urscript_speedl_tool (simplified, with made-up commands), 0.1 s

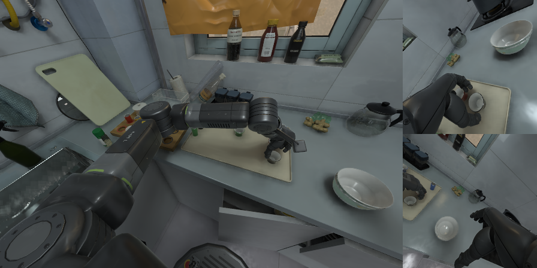R 411 218 99, 0 100 0, 52 0 86, 96, tips 15 -12 123, 21 106 124, 4 106 125, -13 107 122, -28 104 102. L 239 412 303, 0 100 0, -91 0 -41, 60, tips 15 -9 124, 24 -84 126, 6 -84 125, -10 -40 66, -21 -39 60. Base. Head 32 37. Camera 1272, -6 70 71, 100 8 0

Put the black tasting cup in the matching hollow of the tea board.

right: speedl(in_tool([0.000, 0.000, 0.000, 0.00, 0.00, 0.00]), a=5)
right: rq_move(0)
right: set_thumb([0.000, 0.000, 0.000])
right: set_index([0.000, 0.000, 0.000])
right: set_middle([0.000, 0.000, 0.000])
right: set_ring([0.000, 0.000, 0.000])
right: set_little([0.000, 0.000, 0.000])
left: speedl(in_tool([-0.007, -0.005, 0.063, 0.00, 0.00, 0.00]), a=5)
left: rq_move(96)
left: set_thumb([0.000, 0.000, 0.000])
left: set_index([0.000, 0.000, 0.000])
left: set_middle([0.000, 0.000, 0.000])
left: set_ring([0.000, 0.000, 0.000])
left: set_little([0.000, 0.000, 0.000])
set_base([0.000, 0.000, 0.00])
set_head([0.00, 0.00])
